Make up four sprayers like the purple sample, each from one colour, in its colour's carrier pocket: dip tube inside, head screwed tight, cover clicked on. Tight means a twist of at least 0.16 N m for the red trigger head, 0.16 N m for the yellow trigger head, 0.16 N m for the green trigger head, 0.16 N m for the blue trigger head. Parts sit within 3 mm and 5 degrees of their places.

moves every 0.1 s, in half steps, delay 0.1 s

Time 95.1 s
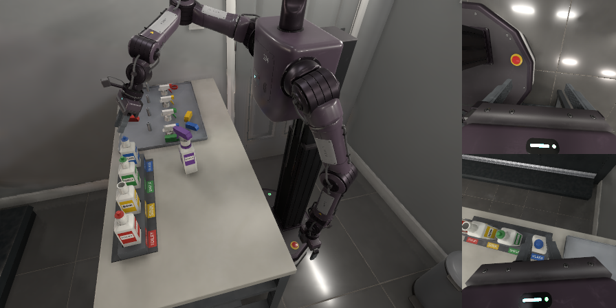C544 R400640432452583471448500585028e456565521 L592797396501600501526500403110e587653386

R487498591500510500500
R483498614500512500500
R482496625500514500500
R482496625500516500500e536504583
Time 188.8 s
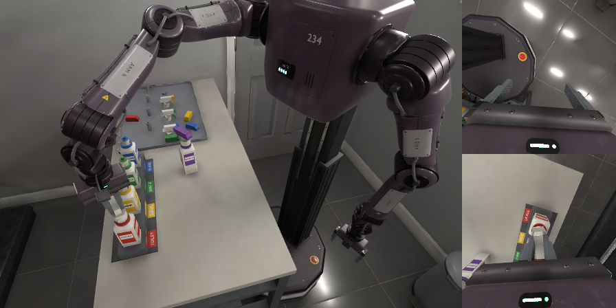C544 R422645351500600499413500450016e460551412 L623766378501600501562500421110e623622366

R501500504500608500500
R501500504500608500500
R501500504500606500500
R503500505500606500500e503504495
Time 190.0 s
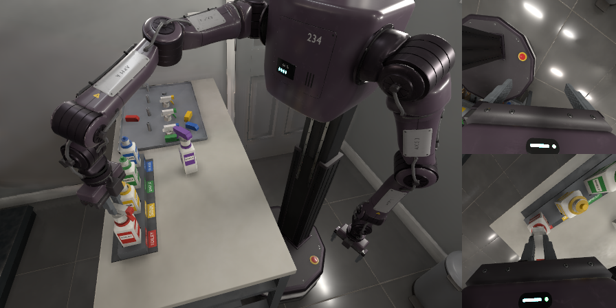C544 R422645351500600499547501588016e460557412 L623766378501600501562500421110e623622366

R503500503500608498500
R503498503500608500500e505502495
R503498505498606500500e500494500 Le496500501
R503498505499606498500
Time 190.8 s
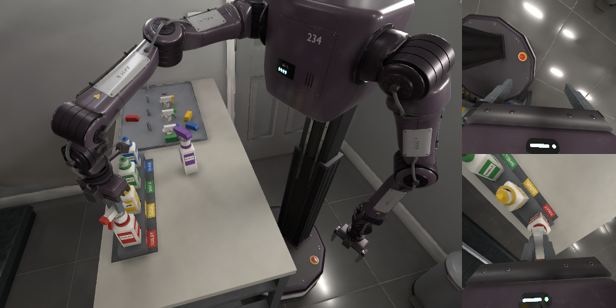C544 R422645351500600500589500454016e460557412 L623766378501600501562500421110e622622366

R501498502498606500500
R501498502500600500500e505508495
R501498502498588500536
R501498502498564500500
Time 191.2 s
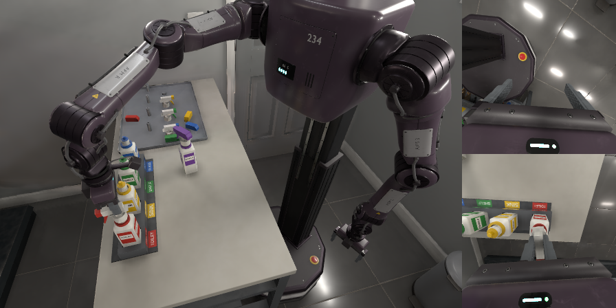C544 R422645351500600500529500404016e460558412 L623766378501600501562500421110e623622366

R501498504498542500500
R501500504500522500500
R501500504
hold
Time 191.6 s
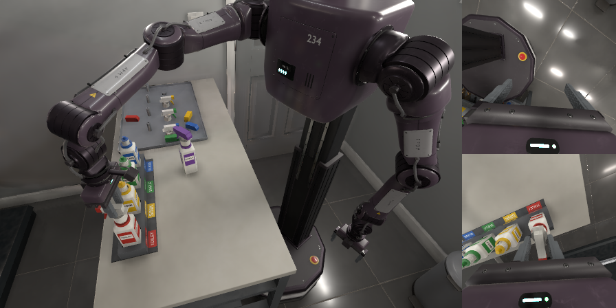C544 R422646351500600500493500400041e460559412 L623766378501600501562500421110e624622366

hold
hold
hold
R501482504500476500500
R501468504500450500500
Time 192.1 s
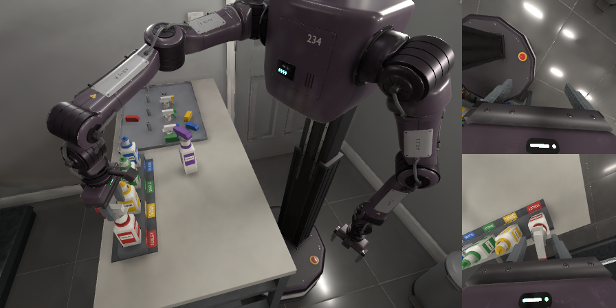C544 R422646351500600500493500400052e461559412 L623766378501600501562500421110e624622366

R503468505498422501500e494464507
R503476505498400500500e497460505 Le494500501
R501488504500390500500
R503496505500388502500
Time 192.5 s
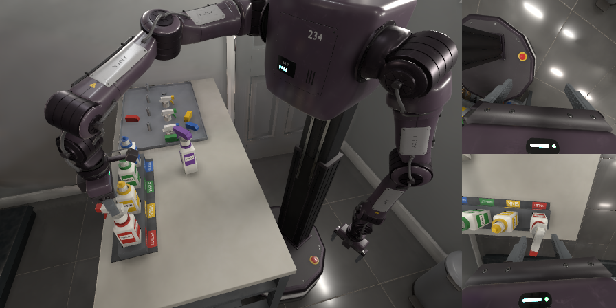C544 R422639351500600499548499412052e459552413 L623766378501600501562500421110e621622367

R504494501500388502500
R501500504500390500500
R500498502500390500500
R501498502500390500500e503492495
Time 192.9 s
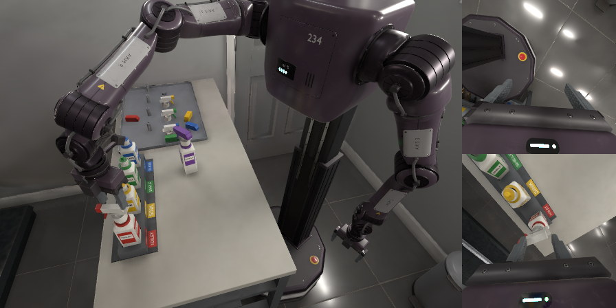C544 R422639351500600499598500480052e459547414 L624766378501600501562500421110e623622366

R503498503500388502500e500504498
R501500504500388502500e500506498
R501500504500390500500e503504495
R501498502500390500500e501504496
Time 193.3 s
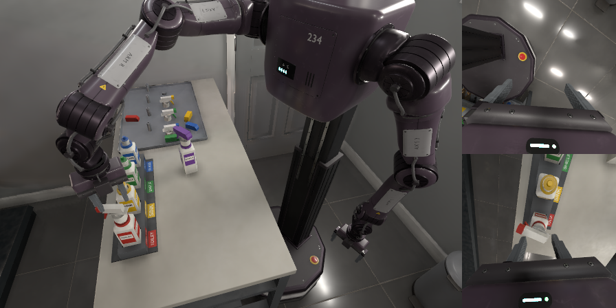C544 R422639351500600500579500561052e460546413 L623766378501600501562500421110e622622366

R501496502500388502500e503502497
R501498504500388500500e503504495
R501498504500388500500e503504495
R501500502500388502500e500502498
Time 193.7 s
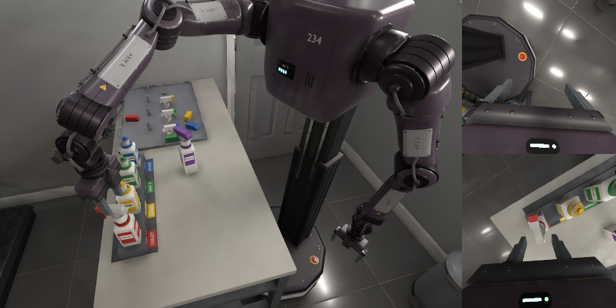C544 R422639351500600500494500600052e460546413 L623766378501600501562500421110e623622366

R501500502498390501500e502504499
R501498504500390500500e500504498 Le502500499
R501498504500388500500e500502498
R501498502500388500500e503502495
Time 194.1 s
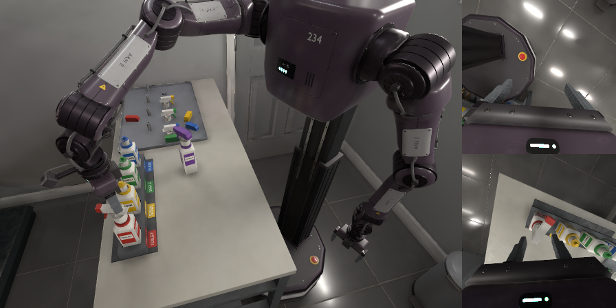C544 R422639351500600500428500569052e460546413 L623766378501600501562500421110e622622366

R501498502500388500500e503500495
R503500503500388500500e503504495
R501498504500390500500e501506496
R501498504500392500500
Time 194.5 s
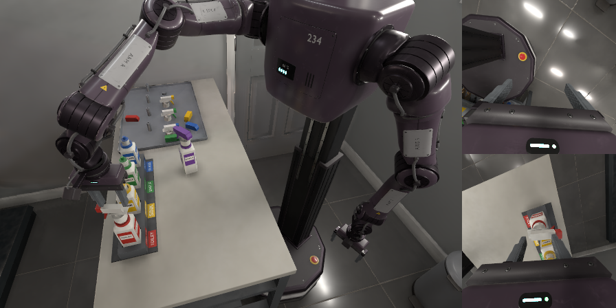C544 R422639351500600500401500489052e460546413 L623766378501600501562500421110e623622366

R501504504500398500500e503504495
R501510502498408500500
R501520502498424500500
R501526502500442502460
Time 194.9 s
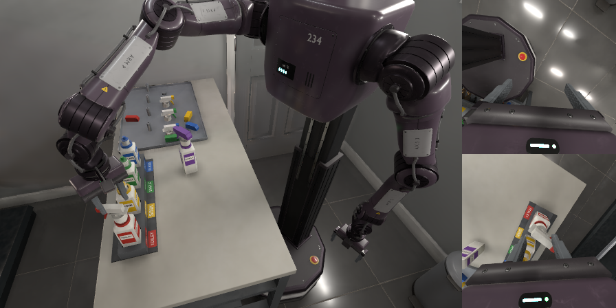C544 R422640351500600500437500423052e460546413 L623766378501600501562500421110e623622366

R501524504500462500460
R501514504500480500460
R501506502500492500500
R501500502500498500460
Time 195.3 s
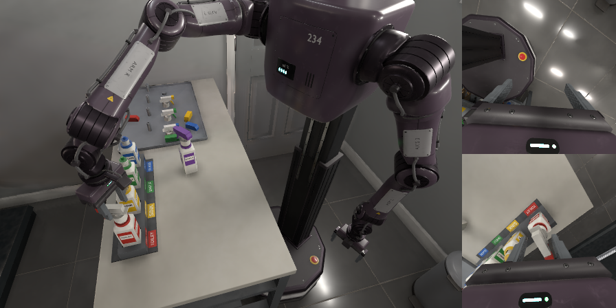C544 R422645351500600500464500407048e461547412 L623766378501600501562500421110e623622366

R501498502500500502467
hold
hold
hold
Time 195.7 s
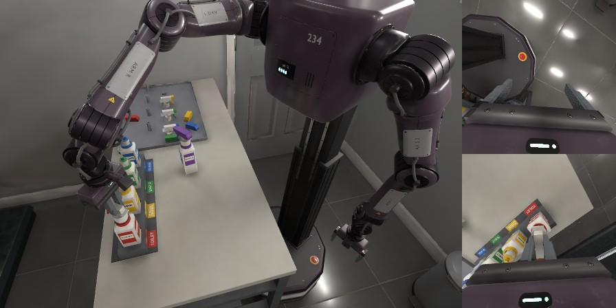C544 R422646351500600500465500406016e461547412 L623766378501600501562500421110e623622366

hold
R501498504500522500500
R501498504500546500500
R501498504500568500500
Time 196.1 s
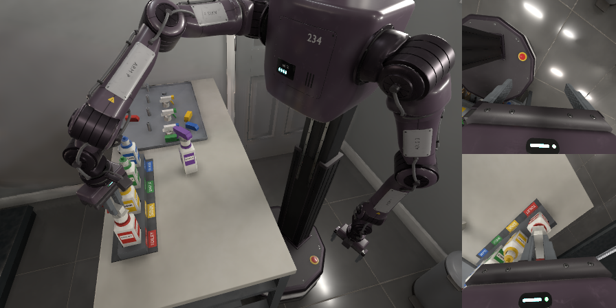C544 R422646351500600500459500409016e461547412 L623766378501600501562500421110e623622366

R501498504500586500500
R501498504500598500500
R501498504500604500500
R501500504500606500500
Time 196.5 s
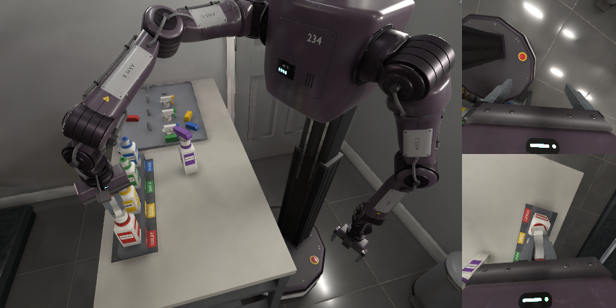C544 R422646351500600500413500450016e460551412 L623766378501600501562500421110e623622366

R501500504500606500500
R501498504500606500500
R501498504500608500500
R503498505500608500500e503508495
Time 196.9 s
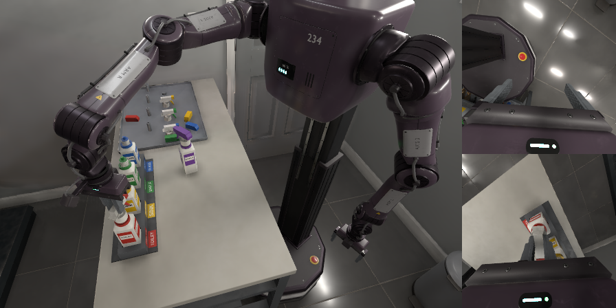C544 R422646351500600499405500530016e460556412 L623766378501600501562500421110e623622366

R503500505500606500500e503498495
R503498505500606498500e506500491 Le503500497
R503498505500606498500
R503498503500606500500e503506495
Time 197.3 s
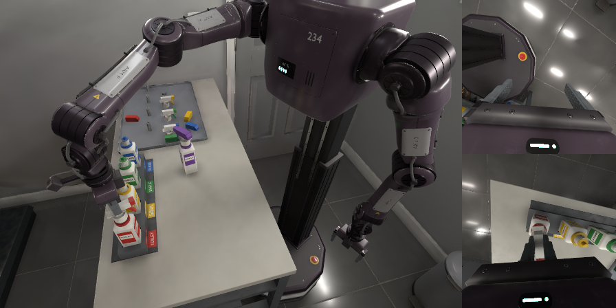C544 R422646351500600499467501595016e460558413 L623766378501600501562500421110e623622366

R503498503500608498500e506496491
R503498505500608498500
R503498505500608500500e501502496
R503498505500608498500
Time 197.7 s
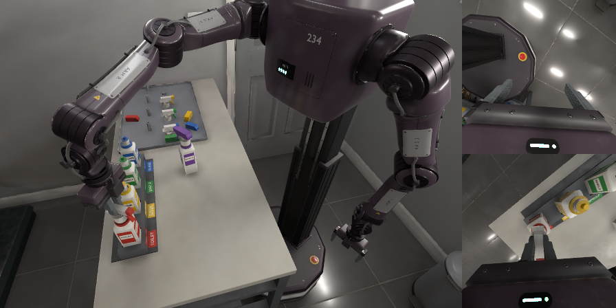C544 R422646351500600500538500592016e460557412 L623766378501600501562500421110e623622366

R503498505500608498500e508504492
R503500503500606500500e503496495
R503498505500606500500
R503498505498608500500e500506498
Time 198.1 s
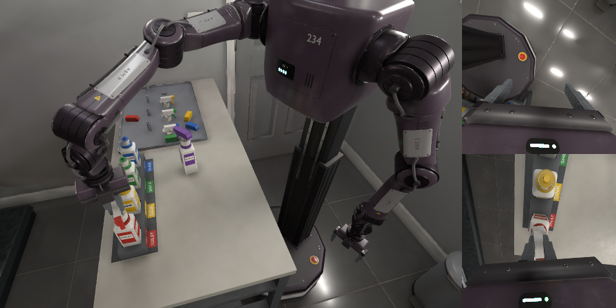C544 R422646351500600500594500534016e460557412 L623766378501600501562500421110e623622366

R501500504498608500500e502500499 Le498500500
R501500504499606498500e501500494
R503498503500608500500e503504495
R503498503500608500500e503502497
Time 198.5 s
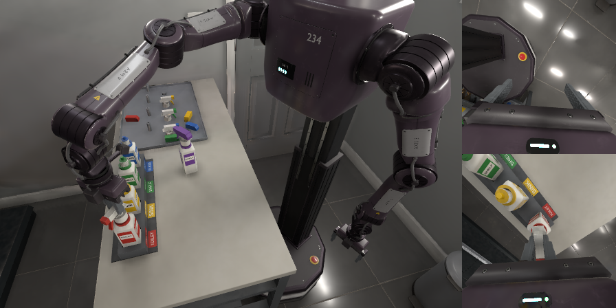C544 R422646351500600500589500454016e460557412 L623766378501600501562500421110e623622366

R501498504498606500500
R501498504499598498500
R501498504499588498536
R503498503500566500500
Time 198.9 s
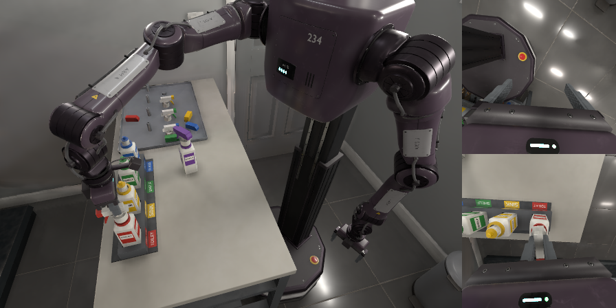C544 R422646351500600500521500402016e460560412 L623766378501600501562500421110e623622366

R503498503500542500500
R503498505500520500500
hold
R501498504
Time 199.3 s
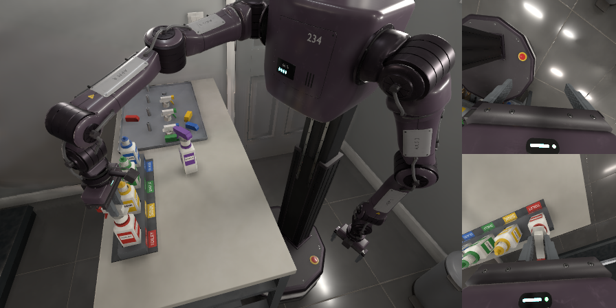C544 R422646351500600500493500400028e461561411 L623766378501600501562500421110e623622366

hold
hold
hold
R503484503500480500500e498482501
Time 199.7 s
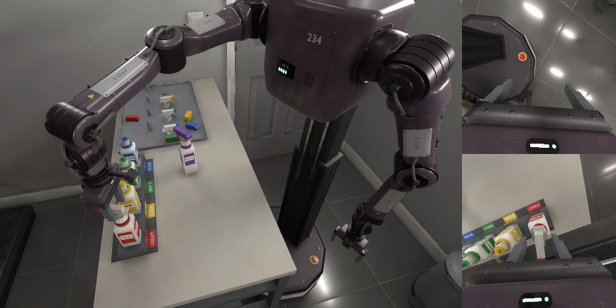C544 R422646351500600500493500400052e461561411 L623766378501600501562500421110e623622366

R503468503500454500500e492472506 Le500500498
R501466504500428502500e497466505
R501474504500408500500e496464499
R503488507500400500500e500476498 Le500500498
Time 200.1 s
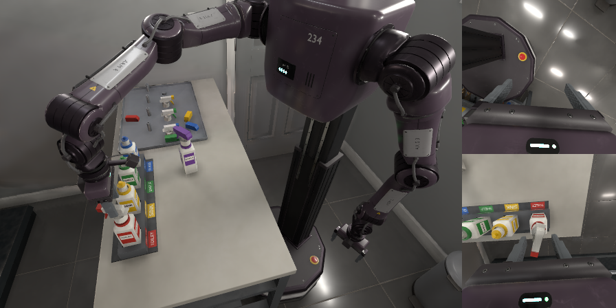C544 R422640351500600500544500410052e459553413 L623766378501600501562500421110e624622365

R503494503500398500500e501482496
R501498502500398500500
R501500504500398500500
R501498504500398502500
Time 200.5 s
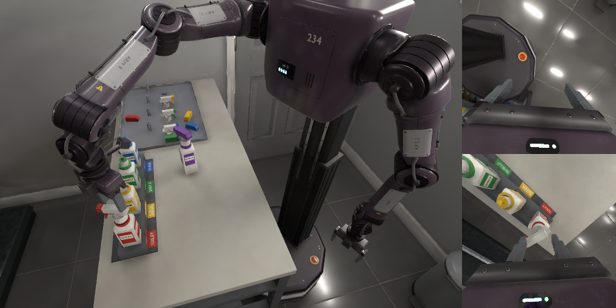C544 R422640351500600500595500468052e460549413 L623766378501600501562500421110e623622366

R501498504500398502500
R501498504500398500500e503500495
R501498502500398500500
R501500504500398500500e500504498
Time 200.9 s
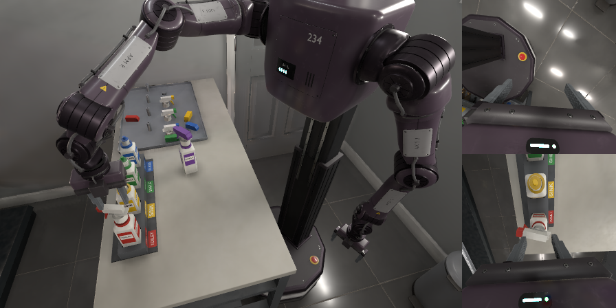C544 R422640351500600500589500545052e460546413 L623766378501600501562500421110e622622366

R501500502500398500500e499506498
R501504504500406500500e499512496
R501508502500416502500
R501520502500432500500e502518492
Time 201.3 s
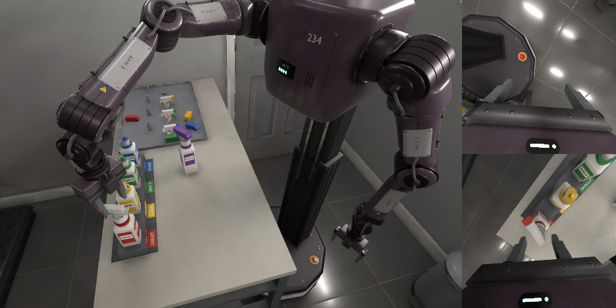C544 R422641351500600500537500593052e460547413 L623766378501600501562500421110e622622366

R501526502500448500460e504526493 Le503500497
R501524502500464500460e502522492
R501514502500480500460e503514495 Le493500503
R503506505500492500500
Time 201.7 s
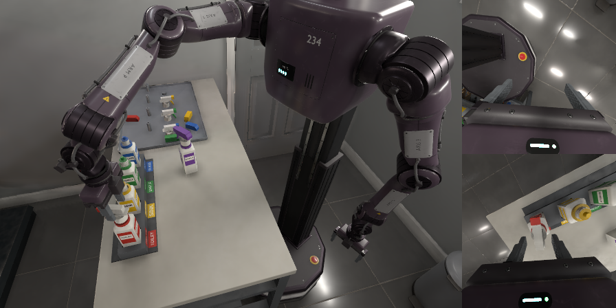C544 R422646351500600500508500600048e460552412 L623766377501600501562500421110e624622366

R501500504498498500460
R501500504500500500467
hold
hold
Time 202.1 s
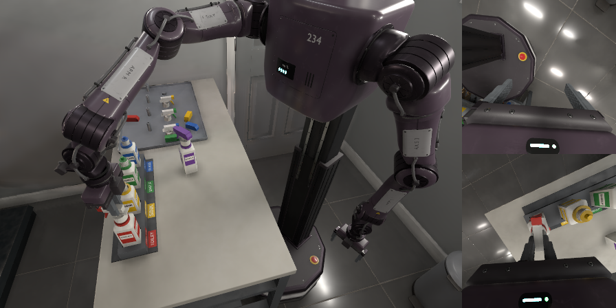C544 R422646351500600500507500600016e460552412 L623766378501600501562500421110e623622366

hold
hold
R501498504500520500500
R501498504500542500500
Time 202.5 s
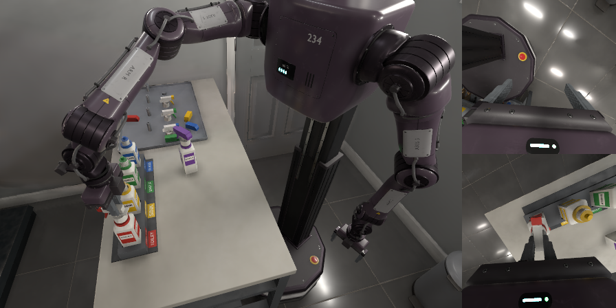C544 R422646351501600500513500599016e460552412 L623766378501600501562500421110e623622366

R501498504500562502500
R501498504500576502500
R499498504500586500500
R499500504500594500500
